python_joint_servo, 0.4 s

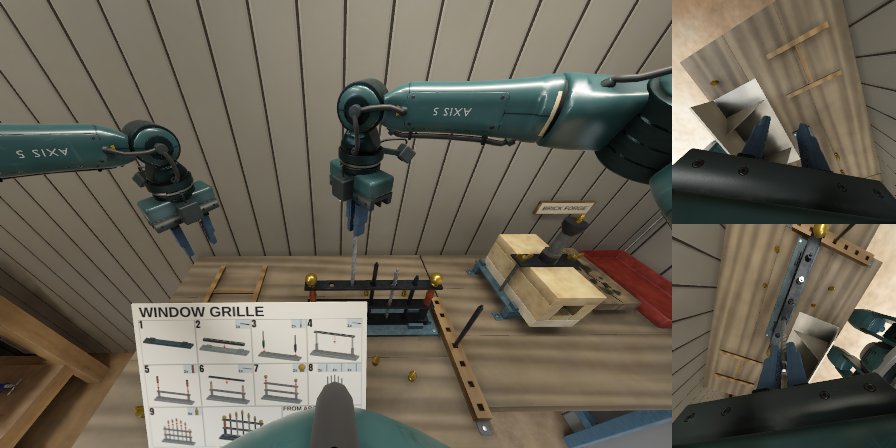R joints 114 19 -101 89 -68 87 123, 458 -40 354, 0 0 -100, -82 -57 0, 9. L joints 123 51 -125 98 -71 80 91, 471 286 300, 0 0 -100, 78 -63 0, 38. Torso joints 497. Base. Camera 116 0 619, 80 0 -60, 0 -100 0
right.servo_j([1.982, 0.330, -1.765, 1.555, -1.182, 1.525, 2.148])
right.gripper.move(0.009)
left.servo_j([2.152, 0.885, -2.186, 1.716, -1.232, 1.390, 1.580])
left.gripper.move(0.038)
torso.move(0.497)
base.move(0.000, 0.000, 0.000)

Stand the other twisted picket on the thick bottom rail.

right.servo_j([1.933, 0.337, -1.797, 1.591, -1.230, 1.467, 2.166])
right.gripper.move(0.000)
